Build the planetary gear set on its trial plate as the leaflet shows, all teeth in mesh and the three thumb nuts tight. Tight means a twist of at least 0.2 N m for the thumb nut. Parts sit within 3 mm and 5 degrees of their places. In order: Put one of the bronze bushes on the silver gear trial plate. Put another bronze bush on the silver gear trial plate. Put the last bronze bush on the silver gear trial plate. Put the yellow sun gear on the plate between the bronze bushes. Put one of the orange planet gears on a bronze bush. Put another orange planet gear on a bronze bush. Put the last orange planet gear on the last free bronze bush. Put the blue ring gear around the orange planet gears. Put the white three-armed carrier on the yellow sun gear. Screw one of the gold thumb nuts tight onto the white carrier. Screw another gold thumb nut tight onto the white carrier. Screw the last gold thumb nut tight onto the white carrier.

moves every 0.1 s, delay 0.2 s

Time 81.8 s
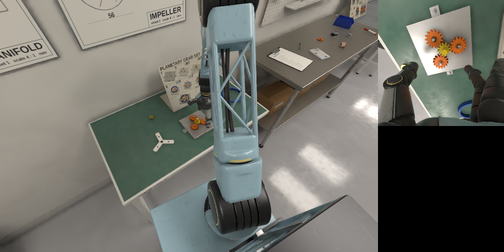C552 R524695421500600501471499596129t500424680i530622659m500576682r470625657e521528359

hold
R501500501t500498499
R504500504
R508500508
R512500514
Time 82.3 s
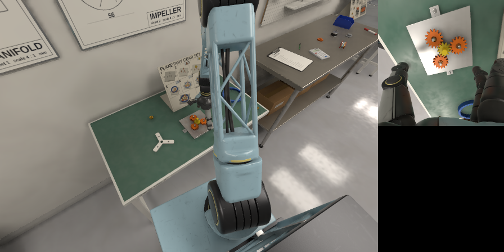C552 R524695422500600501471499596152t500408676i530622659m500590678r470625657e521528359

R517500519
R521499525
R526499529500501500500e509511514
R530499535
R533499539500501500500
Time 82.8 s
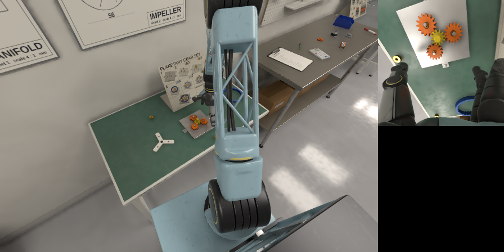C552 R531695430500600501470499596152t500407676i530622659m500590678r470625657e525531363

R536498542
R537498542500501500500
R537499542501502500500
R537499542501502500500
R537499542
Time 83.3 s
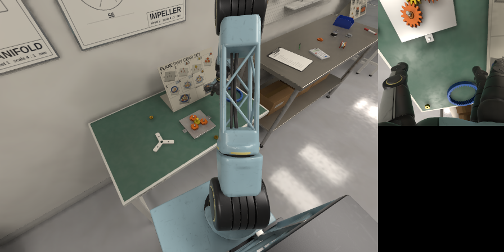C552 R549694450500600500472500596152t500407676i530622659m500590678r470625657e533540373

R536500542501501500500
R535501541501502500500
R534502539
R531503535501501500500
R526505530501501500500
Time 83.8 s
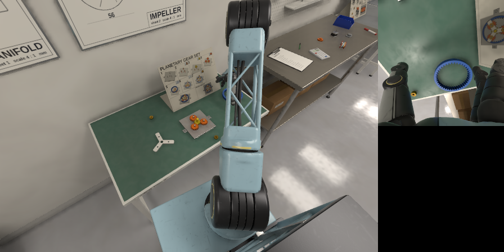C552 R568694472500600500475500597152t500407676i530622659m500590678r470625657e543554384

R520508522
R513510516501501500500
R507511508
R502509503
R500505500
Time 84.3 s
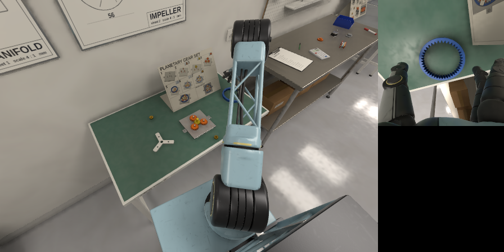C552 R581698487500600500477500597152t500407676i530622659m500590678r470625657e551569392

R499501500
hold
hold
R500504499
R500508499
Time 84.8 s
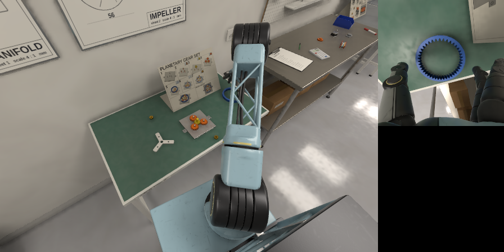C552 R581700487500600500477500597152t500407676i530622659m500590678r470625657e552571393

R499513500
R499515500500499499500
R499516500
R500515500
R500511500
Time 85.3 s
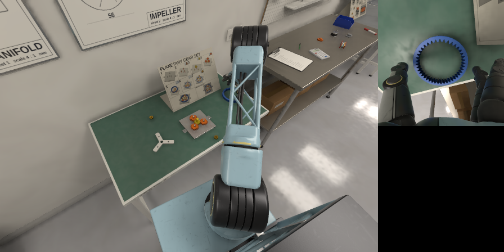C552 R581706487500600500476500597152t500407676i530622659m500590678r470625657e552573394

R500507500
hold
R500501500
hold
R500500499
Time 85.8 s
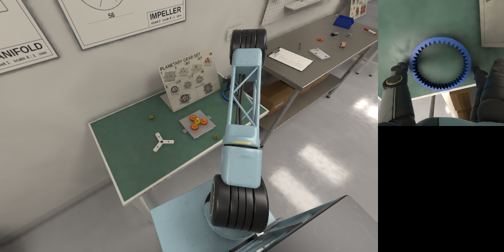C552 R581710487501600500476500597152t500407676i530622659m500590678r470625657e552577395

Rt500502500i500503497m500499500
Rt500505500m500495500
hold
Rt500504500i500503497m500496500
R500500500t500504500m500496500
Rt500504500m500496500
Rt500499500m500501500
Rt500504502i500502498m500492503r500498502
Rt500510503i500499501m500481504r500494505
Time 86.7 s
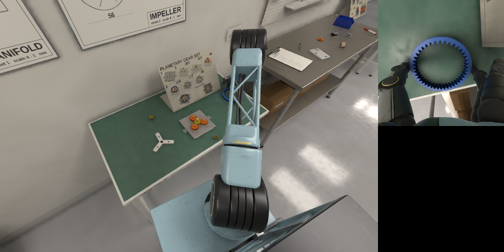C552 R581711487501600500476500597145t500414676i530621660m500583678r470625657e552576395

Rt500516504i500495504m500474504r500493506
Ri500493506m500476504r500492506
R500496500t500517504i500492506m500476504r500492506
R500492500i500493505r500492506
R498486498r500492505
R496481496i500499501r500492505
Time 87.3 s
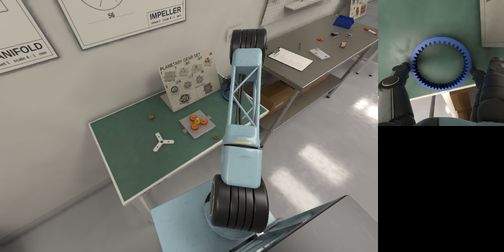C552 R581710487500600500476500597142t500415677i530613667m500580679r470615664e552576395

R491477491500501500500r500492505
R485477484t500516503r500492505
R477478477r500492504
R471480472t500515503m500475504r500493503
R466483467499501500500r500495502
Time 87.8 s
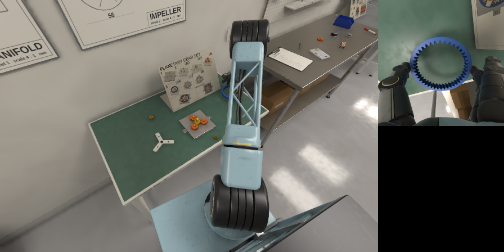C552 R577701483500600501477499597142t500416677i530608670m500581679r470603672e549567391

R463485463499502500500r500496502
R461488460e474467477
R460490459499501500500e475470477
R460493460499501501500e477473477
R460495460499501501500e478476478
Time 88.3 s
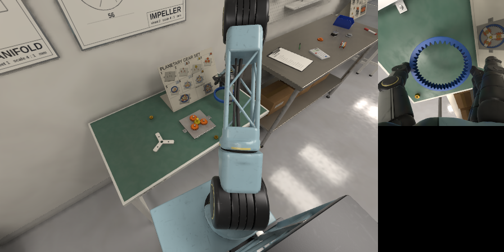C552 R562693468501600501479499598142t500416676i530608670m500581679r470595676e538548379

R460496459499502500500
R459497460
R460499460499501500500
R461502461
R463503463499501501500
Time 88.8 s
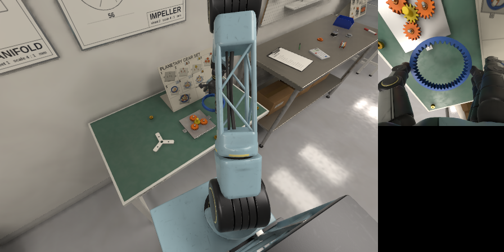C552 R538690445500600501482499598142t500416676i530608670m500581679r470594676e526534367

R466504466
R471506471499501500500
R476509476
R483512483499501500500
R490514490
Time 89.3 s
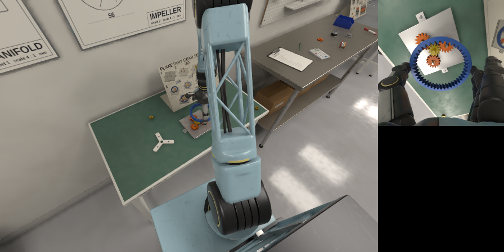C552 R520692426500600501483499599142t500416676i530608670m500581679r470594677e516528358

R496513496
R499510498
R500505499
hold
hold
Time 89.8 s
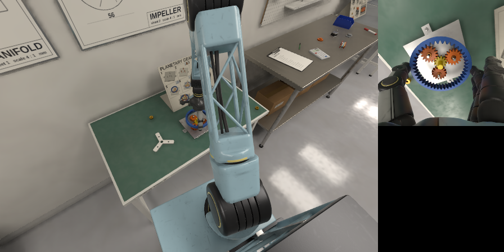C552 R515698421500600500484500599142t500416676i530608670m500581679r470594677e513530360

hold
R501504500
R500508500501500500500
R500509500
R500508500501499501500
R501506500
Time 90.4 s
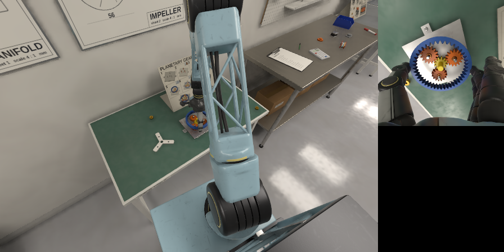C552 R515700421500600500484500599142t500416676i530608670m500581679r470594677e513531361

R501505500
R499504500
R499503500
R500503500
R500504500
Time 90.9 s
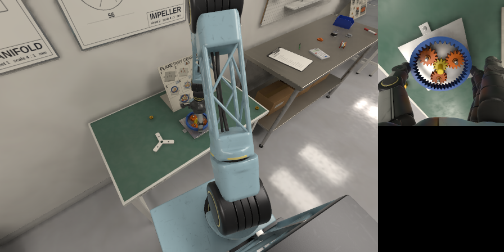C552 R515704421499600501483499599142t500416676i530608670m500581679r470594677e514533364

R500506499
R500507500
R501506500
R501504500
hold
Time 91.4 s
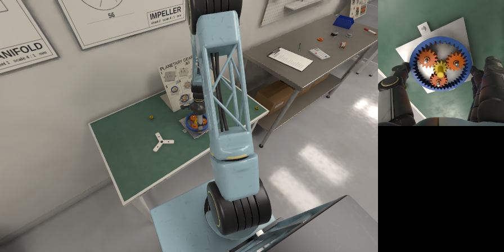C552 R515706421499600501483499599142t500416676i530608670m500581679r470594677e514535366

hold
R500501500t500508502m500488502
Rt500499500m500500501
Rm500501500
hold
Rt500500501m500500501
Rt500499501
Rt500495501i500501499m500504501r500502499
Rt500494500i500508494m500505500r500515492
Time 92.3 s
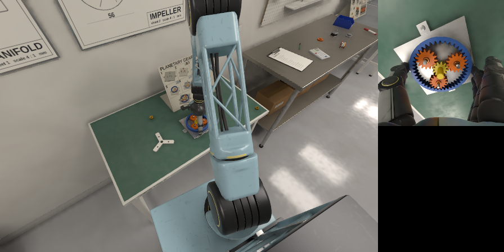C552 R515708421499600501483499599146t500414676i530608670m500583679r470594677e514536366

Rt500494499i500512491m500505499r500520489
Ri500511492r500520488
R500497500t500500499i500509493r500515489
R500491500t500502500i500505495r500511491
R500486500i500504496
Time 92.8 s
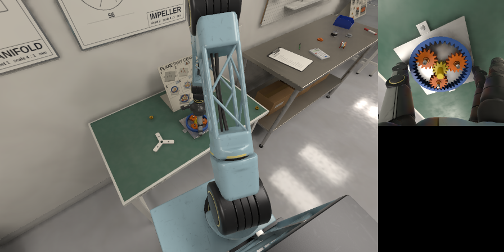C552 R515708421499600501483499599152t500405676i530619662m500589679r470613667e514536366

R500484500r500504496
R500488500r500502498
R500494500
hold
R499500500
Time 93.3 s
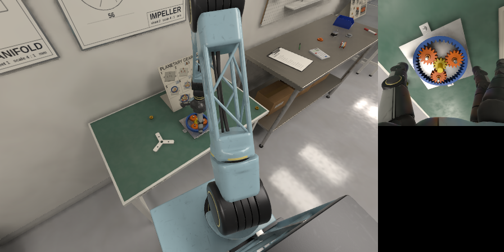C552 R515701421499600501483498599152t500408676i530624657m500590679r470624657e515532362

hold
hold
R498499498t500502500m500499499
R496497497t500506500m500495499
R492495495t500509500m500492499
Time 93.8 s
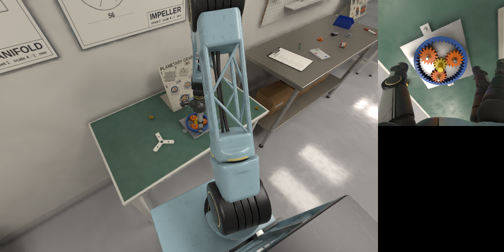C552 R515701421499600501483499599152t500407676i530624657m500590679r470624657e514532362

R490495493500501499500t500510500m500491500
R488494491t500510500m500491500
R485493489500501500500t500509500m500490500
R483493487t500507500m500489500
R480493485500501500500t500506500m500489500
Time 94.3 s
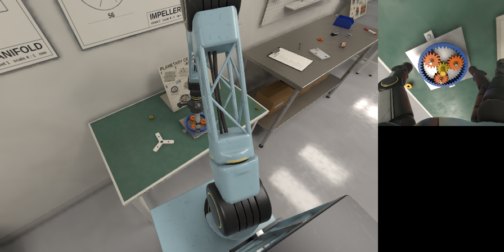C552 R510699418500600501484499599136t500419676i530624657m500579678r470624657e511529358

R476492483500502500500t500506499m500489500
R473493480500502500500t500507499m500489500
R471494479500503500500t500507499m500489500
R470495479499503500500t500508500m500489500
R470496478499503500500t500508500m500489500
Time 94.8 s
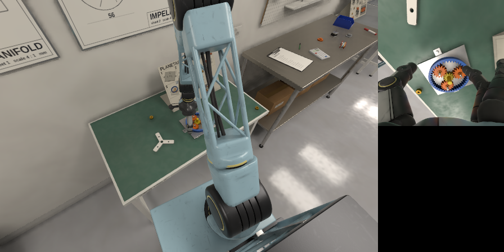C552 R499695410500600502487498599109t500430676i530624657m500562678r470624657e505525351

R470497478500503500500t500509500m500488495
R469499477500504500500t500509500m500488490
R469502478500504500500t500510500m500489486
R472505480500503500500t500509500m500490487
R475507482500503500500t500509498m500491492
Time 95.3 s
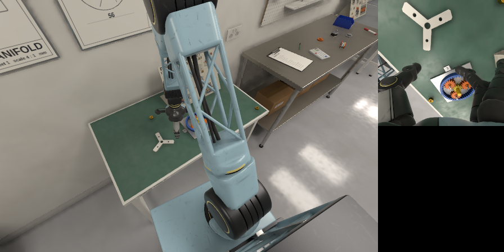C552 R483693398500600502493498600078t500441676i530624657m500543673r470624657e495523342

R479510484500503501500t500510493m500496496
R482513487499503501500t500511488m500498499
R488515491t500511485m500496500
R491515494500501500500t500510488
R495514496t500509493m500497500
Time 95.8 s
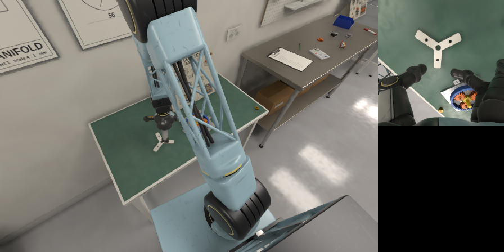C552 R470698389500600502499498600051t500456670i530624657m500531660r470624657e486525339

R499512498t500504500
R501509501t500497504i500498502m500495498r500498502
R501506501t500494503i500501500m500499500r500501500
R500503500t500499499m500501500
Rt500503497
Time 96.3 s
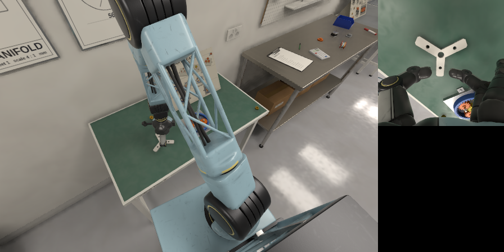C552 R468705387500600502500498600037t500467659i530624657m500527660r470624657e482529342

hold
hold
R500504500t500504500
R500509500t500504499i500501499m500496499r500499501
R499515500t500506498i500497502m500491497r500495504
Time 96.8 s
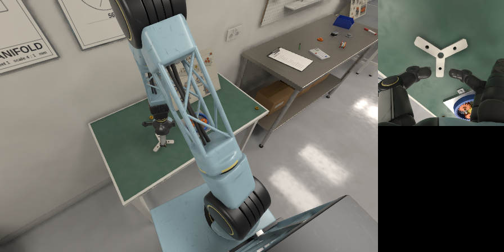C552 R468706387500600502500498600037t500467658i530623658m500528660r470625657e482529343

R499517500t500501500i500502498m500499500r500499500
R500518499i500504496m500503501r500501499
R500516500i500503497
R500512500i500505496m500503501
R500508500
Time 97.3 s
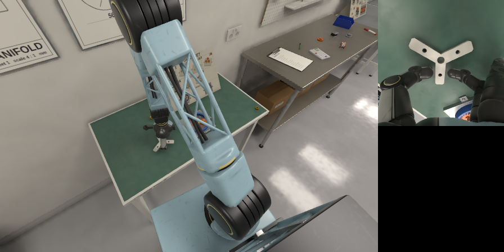C552 R468713387500600502500498600030t500471657i530621661m500524659r470623658e480535349

R501504500500500500500i500507494
Ri500504496m500501501
Ri500502498
Rt500500502
Rt500501502m500500502
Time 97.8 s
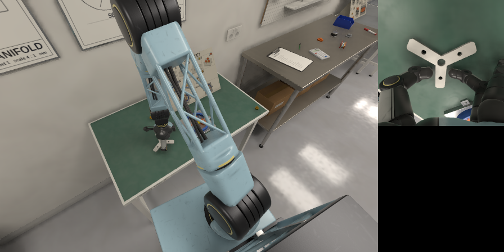C552 R467716387500600501500499600033t500470657i530625657m500527659r470625657e479537351

Rt500505501m500496501
hold
Rm500496501
R500504501m500496501
Rt500502501m500496501
Rt500502501m500496501
Rt500503501m500496501
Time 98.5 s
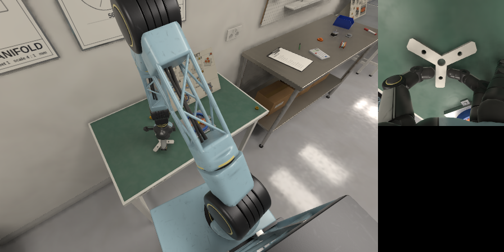C552 R467716387500600501500499600024t500475657i530625656m500522659r470625657e479537351

Rt500498501m500501501
Rt500505498i500496503m500490496r500497503
Rt500512495i500493506m500480489r500493506
Rt500517491i500493506m500473483r500493506
Rt500516492i500492506m500475484r500492506
R501500500t500518492i500492506m500473484r500492506
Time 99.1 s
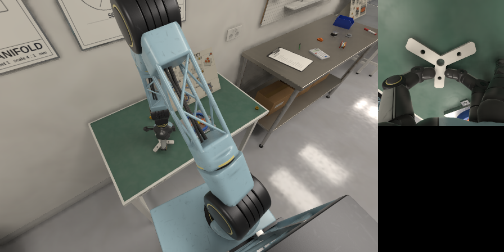C552 R467716387500600501500499600018t500476656i530622659m500517658r470622659e479537351

R501495500i500492506
R501488499t500518491i500492506m500473483r500492506
R501481500i500492505r500492505
R503475502i500492505r500492505
R508471505i500492505m500472481r500492505
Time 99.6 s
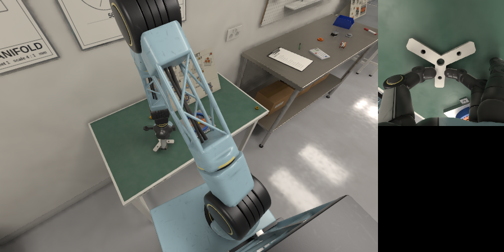C552 R468714387500600502500498600016t500478657i530613666m500517660r470614666e480535349

R517470511500499500500i500492505r500492505
R526471517i500492505r500492505
R535475523499498500500e525487497
R541479527499498500500
R544485529500498500500
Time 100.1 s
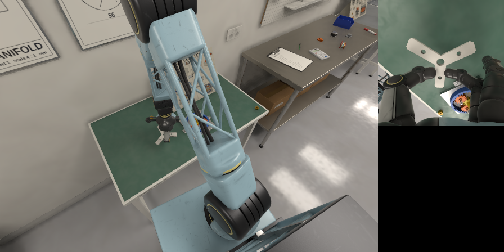C552 R474699391500600502499498600016t500478657i530601674m500517660r470601674e489525342

R546489531500498500500
R547494531500498499500
R546497530500498499500
R543500528
R540502526500499500500
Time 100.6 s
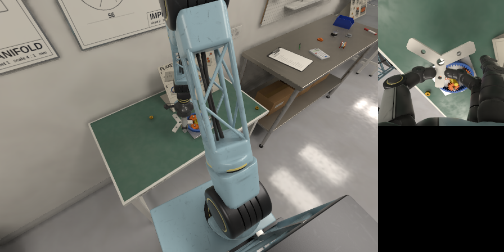C552 R497691407500600501495499600016t500478657i530598676m500517660r470599675e503523346

R534506522500498500500
R528509518
R520511514
R513514509
R506513504501500500500
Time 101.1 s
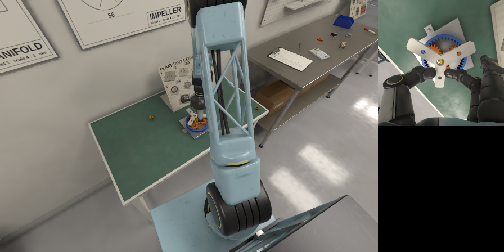C552 R517693419500600500492500600016t500478657i530598676m500518660r470598675e514527356

R502510500
R500505499
hold
hold
hold
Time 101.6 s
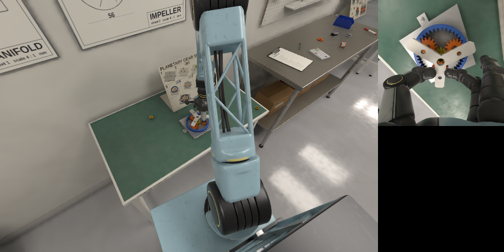C552 R521699422500600501492499600016t500478657i530598676m500518660r470598675e516531361

R500502500500499500500
R500505500
R501506500
R500505500
R500503500
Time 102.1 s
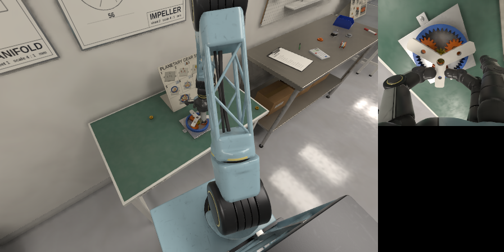C552 R521701422500600501491499600016t500478657i530598676m500518660r470598675e516531362

R500503500499500500500
R500504500
R500505500
R500504500
R500503500
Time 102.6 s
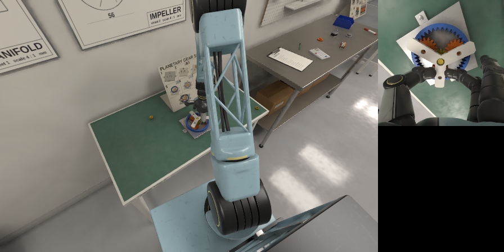C552 R521703422500600500491500600016t500478657i530598676m500518660r470598675e516533364

R500503500
R500504500
R500504500
R500504500
R500505500
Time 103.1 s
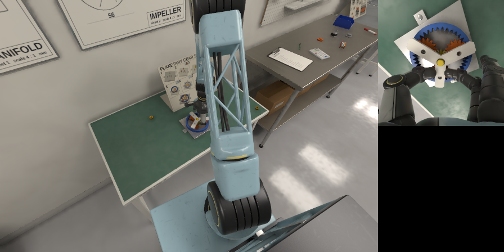C552 R521705422500600500491500600016t500478657i530598676m500517660r470598675e516534365

R500506500
R500506500
R500505500
hold
hold
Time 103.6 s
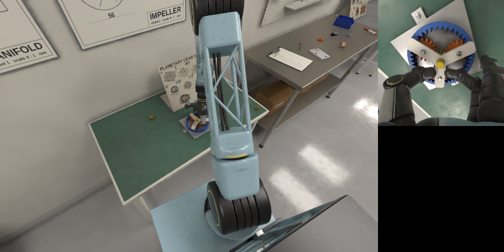C552 R521708422500600500491500600016t500478657i530598676m500517660r470598675e516536367

Rt500509496m500485492
Rt500499500m500499500
Rm500501500
Rt500499500
Rt500499500
Rt500499500m500501500
Rt500495500i500502499m500505500r500502499
Rt500492501i500514492m500509500r500514492
Rt500493501i500515491r500515491
Rt500498501i500514491m500503500r500512492
Rt500501500i500510493r500507495
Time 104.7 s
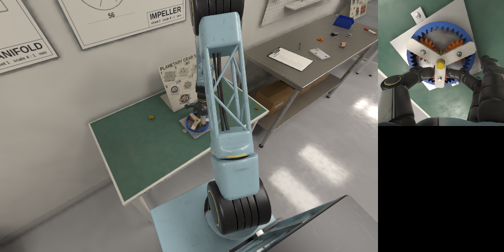C552 R521708422500600500491500600028t500472657i530602674m500523660r470603673e516536368

Rt500502500i500509493r500505496
R500497500r500512490
R500491500i500505496
R500484500i500505495r500509492
R500478499r500505496
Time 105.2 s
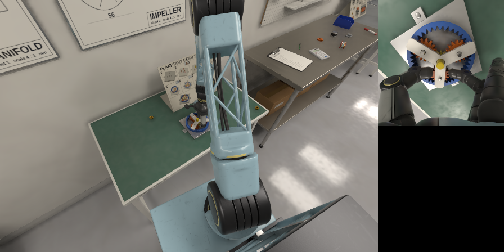C552 R521708422500600500491500600033t500471657i530620662m500527660r470616665e516536367

R500477499i500504496r500505496
R500480500i500503497
R500487500i500503497r500501499
Rr500501499
R500499500i500503497
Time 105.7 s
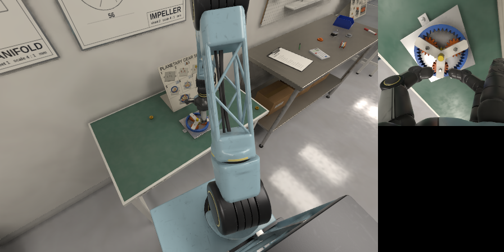C552 R521697422500600501491499600032t500471658i530620661m500527660r470624658e516530360

Ri500503497
Ri500506494
Rt500498503i500507494m500502503
Rt500486513m500516513
Rt500464521i500504497m500539520
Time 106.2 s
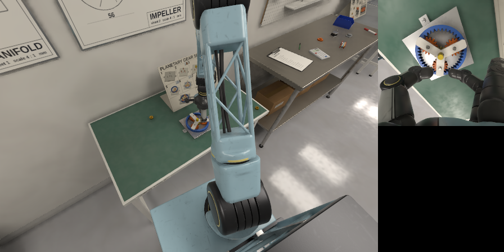C552 R521696422500600500491500600032t500471658i530618663m500527660r470623658e516529359

Rt500445515i500503497m500549515
Rt500452506m500541505
Rm500528498
Rt500486497
hold
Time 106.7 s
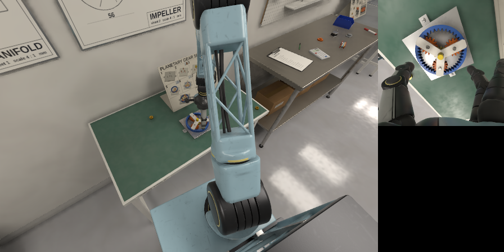C552 R521696422500600500491500600141t500416678i530624657m500581680r470623658e516529359

hold
R505500501t500503499m500496500
R510500503t500506500m500492500
R517500506500499500500t500509500m500490500
R522500508500498500500t500510500m500490500
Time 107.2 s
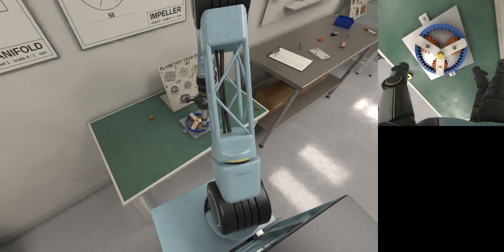C552 R522696422500600500491500600152t500410676i530625657m500588678r470623658e517529359

R528499509500497500500t500510500m500490500
R534499511500495500500t500508500m500489500
R540499513500493500500t500507499m500489499
R545499515500492500500t500506499m500489500
R549498517501490500500t500506499m500489500
